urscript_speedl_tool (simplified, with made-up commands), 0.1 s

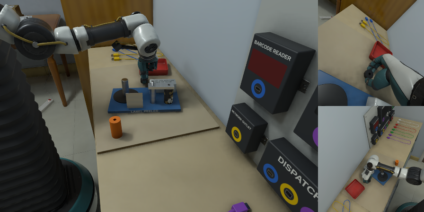R -57 408 757, 0 100 0, -4 0 100, 23, tips 15 28 124, 24 66 125, 6 64 125, -10 43 56, -22 42 51. Base. Camera 443, 0 59 81, 100 -1 0

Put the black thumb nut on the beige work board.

speedl(in_tool([0.002, 0.001, 0.012, 0.00, 0.00, 0.00]), a=5)
rq_move(234)
set_thumb([0.000, 0.000, 0.000])
set_index([0.000, 0.000, 0.000])
set_middle([0.000, 0.000, 0.000])
set_ring([0.000, 0.000, 0.000])
set_little([0.000, 0.000, 0.000])
set_base([0.000, 0.000, 0.00])
